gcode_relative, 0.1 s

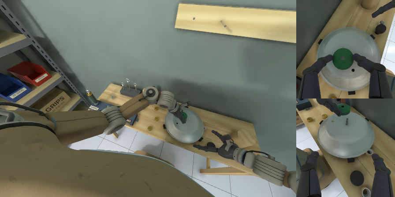R 342 -220 105, 44 55 -71, 78 -62 0, 126, tips 0 -75 146, 0 74 147. L 430 -80 124, 27 -53 -81, -89 -45 0, 48, tips 0 26 146, 0 -39 147. Base. Head 21 53. Camera 86 24 681, 56 22 -80, 35 -94 0

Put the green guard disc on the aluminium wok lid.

T2 G91 G1 X-0.1 Y-6.7 Z-0.8 A0.1 B-0.2 C-1.0 S33.2
